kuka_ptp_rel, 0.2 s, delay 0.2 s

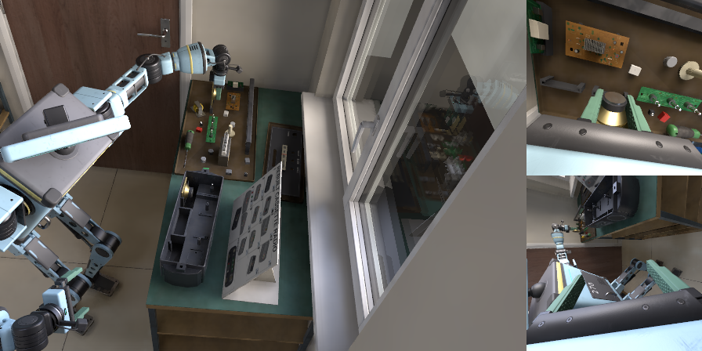R joints 110 88 -67 110 148 -81 -1, 397 -322 233, -6 85 -53, 36 -47 -80, 110. L joints 133 95 -95 57 -94 94 -18, 303 799 93, 0 0 -100, 35 -94 0, 39. Torso joints 329. Base. Camera 943 -758 1461, -15 65 -75, 92 36 13

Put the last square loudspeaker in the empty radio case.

R: PTP_REL {A1 1.82, A2 0.05, A3 -1.93, A4 -0.01, A5 0.07, A6 0.04, A7 -0.13}
L: PTP_REL {A1 4.84, A2 1.83, A3 -1.74, A4 9.03, A5 -0.38, A6 3.60, A7 6.80}
L: GRIP(31.4)
